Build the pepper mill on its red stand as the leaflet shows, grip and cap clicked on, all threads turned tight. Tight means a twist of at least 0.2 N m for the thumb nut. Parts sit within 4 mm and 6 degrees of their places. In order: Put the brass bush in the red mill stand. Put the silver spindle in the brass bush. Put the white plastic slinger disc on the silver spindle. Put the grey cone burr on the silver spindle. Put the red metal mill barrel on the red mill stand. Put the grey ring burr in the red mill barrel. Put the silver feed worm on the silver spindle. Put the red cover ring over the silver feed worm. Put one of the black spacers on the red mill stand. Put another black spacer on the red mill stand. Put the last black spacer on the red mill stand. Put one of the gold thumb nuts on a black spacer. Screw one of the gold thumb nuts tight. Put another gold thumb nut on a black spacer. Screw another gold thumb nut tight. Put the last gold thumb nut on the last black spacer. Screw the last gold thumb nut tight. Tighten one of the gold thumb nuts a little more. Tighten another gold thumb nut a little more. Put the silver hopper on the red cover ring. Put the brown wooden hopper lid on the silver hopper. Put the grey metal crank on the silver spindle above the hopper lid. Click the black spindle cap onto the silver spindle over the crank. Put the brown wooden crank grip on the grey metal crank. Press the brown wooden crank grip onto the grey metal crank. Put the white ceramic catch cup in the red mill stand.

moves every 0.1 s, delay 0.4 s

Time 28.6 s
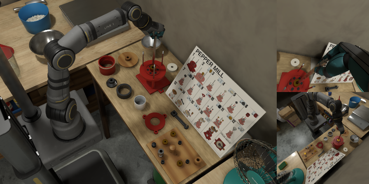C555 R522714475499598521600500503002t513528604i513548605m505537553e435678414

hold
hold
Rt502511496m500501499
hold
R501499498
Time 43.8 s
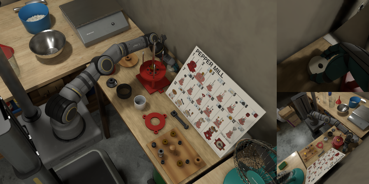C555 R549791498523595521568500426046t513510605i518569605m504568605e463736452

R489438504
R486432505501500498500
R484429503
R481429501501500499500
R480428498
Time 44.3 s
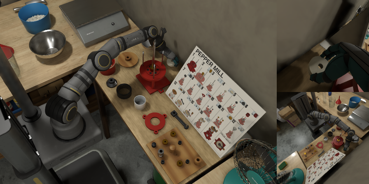C555 R548777499524594523568500426045t513509605i518568605m503567605e461729452

R478429494501500499500
R477430489501501499500
R475432483
R474434477
R474437471499501501500e474466483
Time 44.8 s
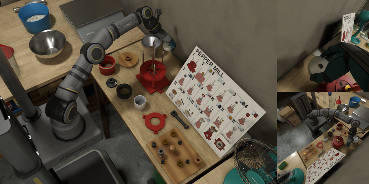C555 R541749500526594524568500427045t513509605i518568605m503567605e455716451

R473442464t501531492e472465480
R473452459498502502500
R475465455498502503500
R481484459497502503500
R488504470497502503500
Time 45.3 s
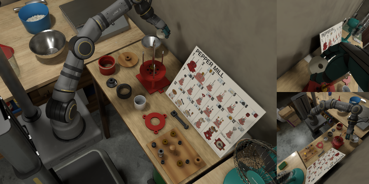C555 R530721492527593524567500426045t513509605i518568605m503567605e446701445

R494514483
hold
hold
hold
R501500499500500501500
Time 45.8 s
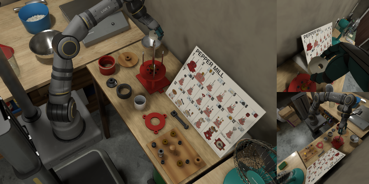C555 R522712477524595521565500424045t513509604i518568605m503567605e435688435

hold
hold
R500503501495500498500
R500506503490500495500
R499508504486500492500
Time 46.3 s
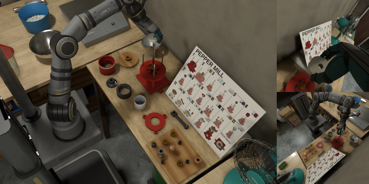C555 R522714476524595520565500424045t513509604i518568605m503567605e434687434

R498509504486500491500
R497509504487500490500
R497508504488500490500t500531493m501487497
R497507503491501492500
R498506502494501495500
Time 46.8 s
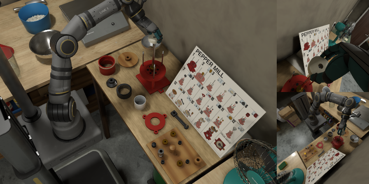C555 R521716477529595510565488425045t513509604i518568605m503567605e433689437

R500506500498500498500
R501506499501500501500
R503504497506500505500
R505504495511500510500
R506504494515500513500
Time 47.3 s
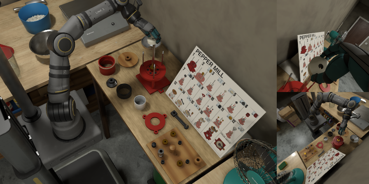C555 R520719478539592498562472427045t511509604i518568605m503567605e429692441

R506505494516500514500t503531493
R504505496512500511500
hold
hold
hold
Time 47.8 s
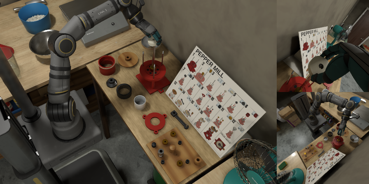C555 R521720477531595508564486424045t511509604i518567605m503567605e431690438

hold
R502500501
R502496501
R502495500
R501496499
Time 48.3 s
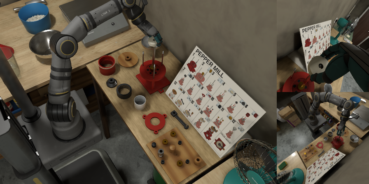C555 R521720476524596515564496424045t513509605i518567605m503567605e433688436

hold
hold
hold
R502499499504500504500
R504500497507500508500
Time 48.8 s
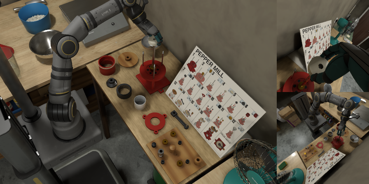C555 R522719476523596515565497424045t512509605i518567605m503567605e434689436

R505500496510499510500
R505500496510499511500
R504499496511500511500
R504500496511500511500
R504500495511500510500
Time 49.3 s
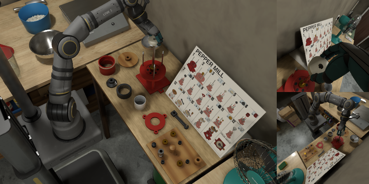C555 R522719476519596520565503424045t512509605i518567605m503567605e435688435

R504501495510500509500
R503502496508500507500
R503504497
R501505499
R500505499499500499500
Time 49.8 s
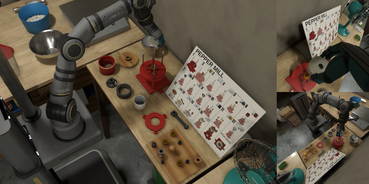C555 R523719475504594534563524426045t512509605i518567605m503567605e440688433

R498504502493500494500
R497503504488500490500
R496503506484500487500
R496504506483500486500
R498504505487500489500
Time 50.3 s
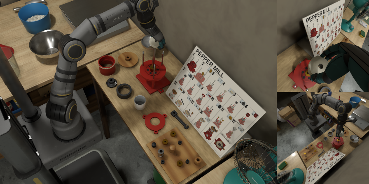C555 R523720475500592538562530427045t512509605i518567605m503567605e442687431

hold
hold
hold
hold
R501500500
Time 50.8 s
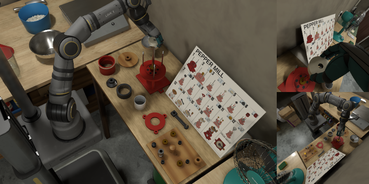C555 R522720476516597521565506424045t513509605i518567605m503566604e437688435

R501496500
R501495500
hold
hold
hold
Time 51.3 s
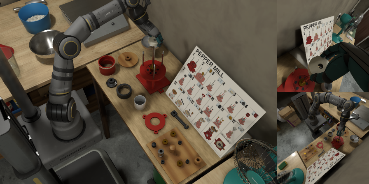C555 R522720476517597519565504424045t513509605i518567605m503567605e436689435

hold
R500499501497500497500
R499499502493500493500
R498499503491500491500
R497500502489500489500
R497500503488500489500
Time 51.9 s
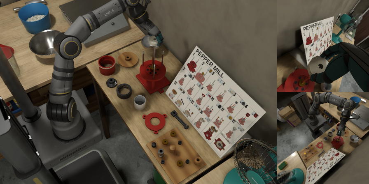C555 R522719476517597519565503424045t512509605i518567605m503567605e437689435

R496501504486500488500
R497502504489500490500
R498504503493500494500
R500505500
R501505499500500501500
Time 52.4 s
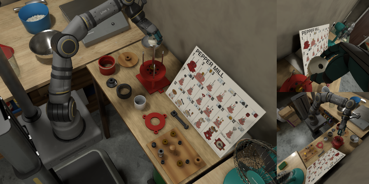C555 R521719477529596507564486425045t512509605i518567605m503567605e433690438

R503504496505500504500
R504503494510500508500
R505502493514500511500
R505501494515500513500
R504500496512500510500
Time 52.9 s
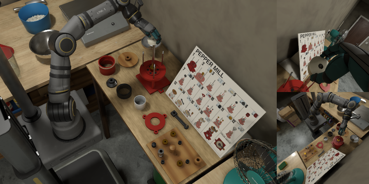C555 R521720478537593498563474427045t512509605i518567605m503567605e430692441

hold
hold
hold
hold
R501505498500492500500
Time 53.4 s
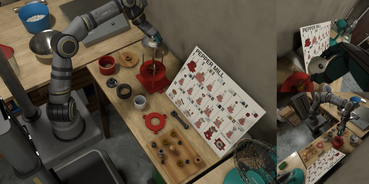C555 R522722476524596513565495424045t512509605i518567605m503567605e434689436

R501509498500484500500
R501510498500478500500
R500507499500476500500
R500504500500476500500
R501504500500476500500
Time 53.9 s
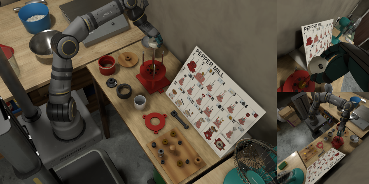C555 R522722476522596516566498425045t512509605i518567605m503567605e434688435

R501504500500475500500
R501504500500476500500
R501503499500483500500
hold
hold
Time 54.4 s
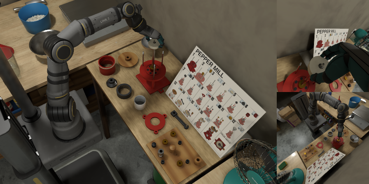C555 R522724476515596522588497453045t513509605i518567605m503567605e432682425

hold
hold
R501501500500500502500
R501498499500500503500
hold
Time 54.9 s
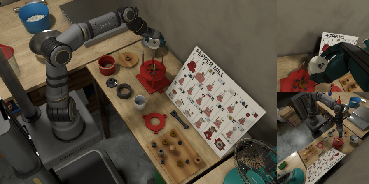C555 R522724476511596525595497470045t513509605i518567605m503567605e432679418

R501498499500501501500
R501500499500508500500
R501502499500515500500
R500504500500521500500
R500503500500524500500
R500504500500525500500e499513529
